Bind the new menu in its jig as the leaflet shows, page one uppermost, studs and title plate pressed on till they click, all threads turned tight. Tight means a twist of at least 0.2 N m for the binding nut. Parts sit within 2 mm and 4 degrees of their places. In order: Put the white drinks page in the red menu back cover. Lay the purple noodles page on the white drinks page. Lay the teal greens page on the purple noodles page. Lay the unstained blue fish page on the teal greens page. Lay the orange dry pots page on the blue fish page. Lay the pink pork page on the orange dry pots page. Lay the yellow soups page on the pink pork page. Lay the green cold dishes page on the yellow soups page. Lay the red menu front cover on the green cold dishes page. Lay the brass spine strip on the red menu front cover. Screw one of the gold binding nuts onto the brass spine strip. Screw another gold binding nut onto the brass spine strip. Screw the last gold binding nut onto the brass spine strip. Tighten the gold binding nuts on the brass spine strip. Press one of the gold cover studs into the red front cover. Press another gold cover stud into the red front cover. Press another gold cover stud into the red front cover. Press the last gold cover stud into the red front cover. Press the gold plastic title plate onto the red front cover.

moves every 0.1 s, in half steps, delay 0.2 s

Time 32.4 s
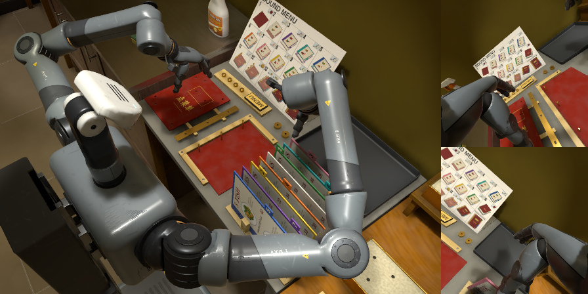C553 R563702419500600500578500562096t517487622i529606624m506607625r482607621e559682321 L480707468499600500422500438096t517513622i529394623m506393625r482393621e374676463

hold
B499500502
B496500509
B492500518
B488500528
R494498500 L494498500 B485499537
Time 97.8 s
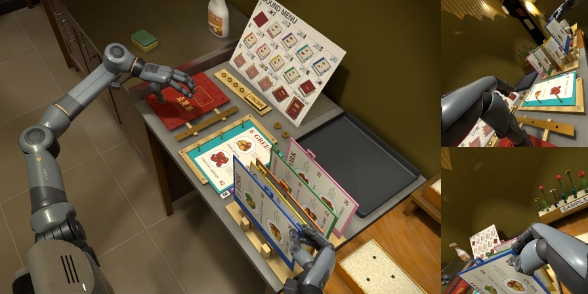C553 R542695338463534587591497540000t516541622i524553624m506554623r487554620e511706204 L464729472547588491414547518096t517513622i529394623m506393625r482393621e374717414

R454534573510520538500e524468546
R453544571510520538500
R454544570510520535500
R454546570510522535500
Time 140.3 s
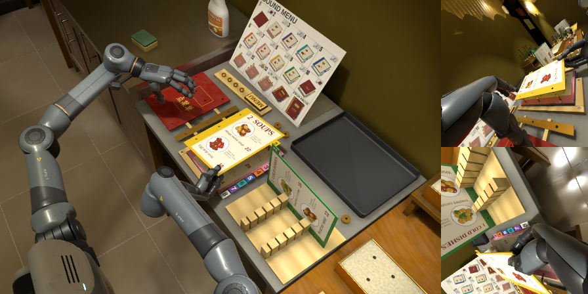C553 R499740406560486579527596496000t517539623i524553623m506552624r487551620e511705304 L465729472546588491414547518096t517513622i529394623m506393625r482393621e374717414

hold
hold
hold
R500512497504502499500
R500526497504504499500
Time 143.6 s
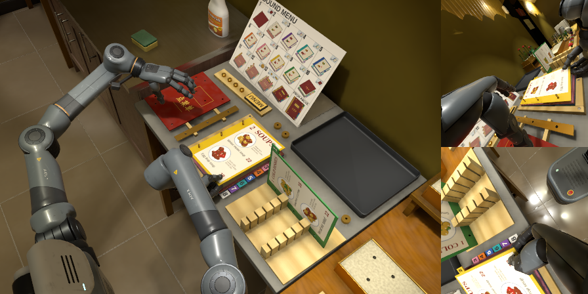C553 R499751406568529567503590457000t517541622i524555624m506552624r487551620e504711312 L464730472546588491414547518096t517513622i529394623m506393625r482393621e374717414

hold
Rt503519492i499488495m500494497r500499500
Rt500499500i500499500m500499500r500499500
Ri500501500m500501500r500501500
R500500497t500499500i500501500m500501500r500502500
R493498482t500499499i500502499m500502499r500503500
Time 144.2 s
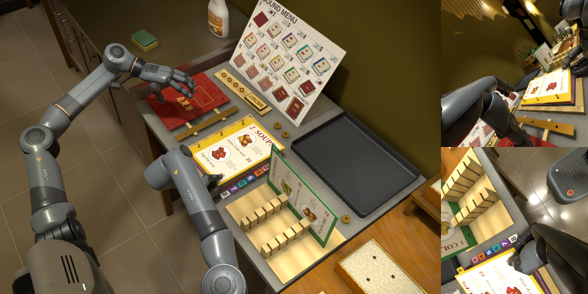C553 R499751406568529567503590457000t517539623i524556625m506553625r487551620e504711312 L464729472547588491414547518096t517513622i529394623m506393625r482393621e374717414

R483496463t500498499i500502499m500503499r500503500
R475490445t500498500i500502500r500503500
R475482434499498499500i500502500e525466469
R502468429496488487500e534446452
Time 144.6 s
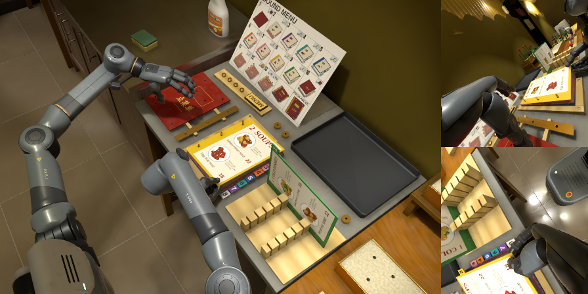C553 R497751402568530567503590457003t517538622i525559624m506555624r487554620e506710310 L464730472547588491414547517096t517513622i529394623m506393625r482393621e374717414

R536456429493476476500t500499501i500499500m500502501r500503500e546446430
R564452432491466466500r500504500e554450408
R580452436490460462500t500499500
R586454438490458462500t500499500m500501500r500502501
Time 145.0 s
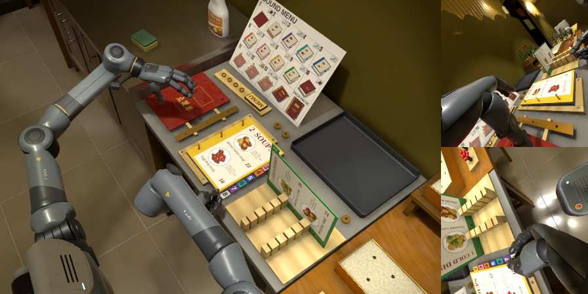C553 R499743386561524575520588456007t517535623i525560624m506558624r487557620e514701299 L464730472547588491414547518096t517513622i529394623m506393625r482393621e374717414

R584454440491460460500e545484368
R584454440491460460500
R584454440491458460500
R584454440491458460500
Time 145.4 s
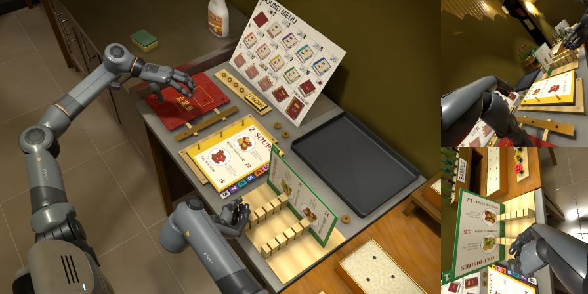C553 R517733373540514590557573463008t517534623i525559624m506559625r486560621e525694273 L464730472547588491414547518096t517513622i529394623m506393625r482393621e374717414

R584452440491460460500
R584452443490460459500
R583452444488458461500e455504372
R577456447490460465500
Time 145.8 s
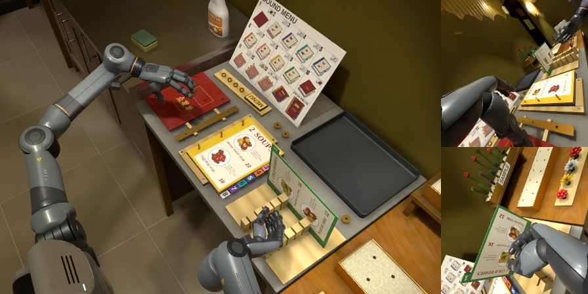C553 R534723361514512598585550482008t517534623i525559624m506559625r486560621e526694240 L464729472547588491414547518096t517513622i529394623m506393625r482393621e374717414

R570456451493464468500
R562466460494470472500
R551478474497476477500
R541486484498480482500
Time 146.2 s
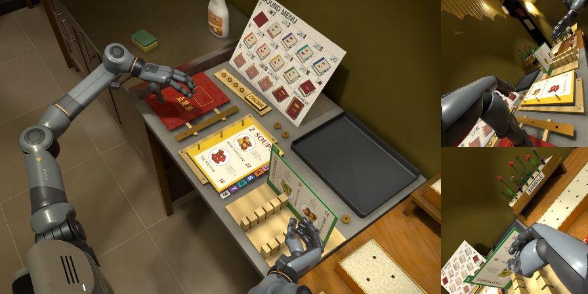C553 R549714350490519598597525505008t517534623i525559624m506559625r486560621e517696217 L464729472547588491414547518096t517513622i529394623m506393625r482393621e374717414

R539488488498482484500
R541490487497482483500
R545496491496482482500
R555508501496478479500
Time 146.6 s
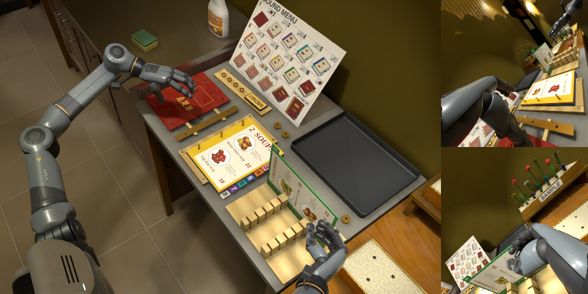C553 R557711346479523595597513519008t517534623i525559624m506559625r486560621e515699213 L464730472547588491414547518096t517513622i529394623m506393625r482393621e374717414

R562518511496476479500
R564524515497476480500
R554520514498480482500
R538516510498486487500
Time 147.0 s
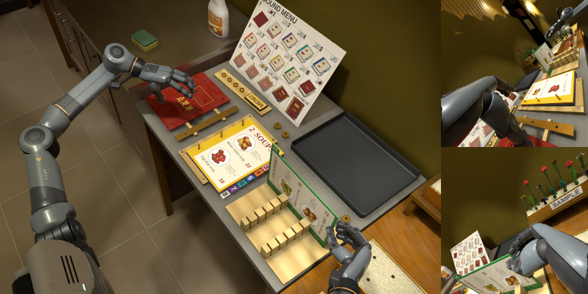C553 R570713346468531589594499534008t517534623i525559624m506559625r486560621e521712216 L464729472547588491414547518096t517513622i529394623m506393625r482393621e374717414

R517506506499494493500
hold
hold
hold
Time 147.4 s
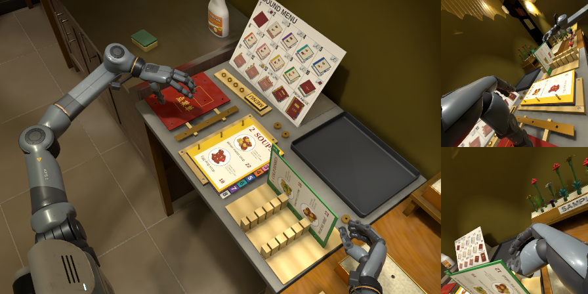C553 R576716348463535586590493542008t517534623i525559624m506559625r486560621e527722223 L465730472546588491414547518096t517513622i529394623m506393625r482393621e374717414

hold
R490506513
R479510527
R476512536
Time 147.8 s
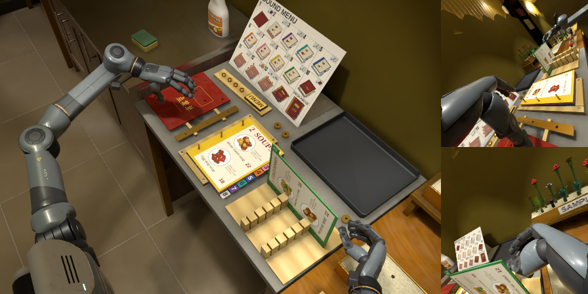C553 R576716348463535586591493542008t517534623i525559624m506559625r486560621e527722223 L465729472546588491414547518096t517513622i529394623m506393625r482393621e374717414

R481514534
R486514531499500504500
R490510527497500506500
R494504517
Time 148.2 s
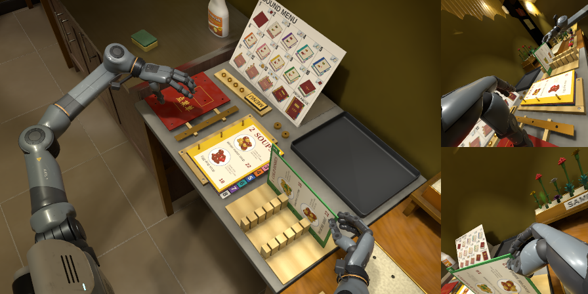C553 R572719355463535586590493542008t517534623i525559624m506559625r486560621e528722226 L464730472546588491414547518096t517513622i529394623m506393625r482393621e374717414

hold
hold
R500500497
Rt500502500i500498500m500497500r500497500
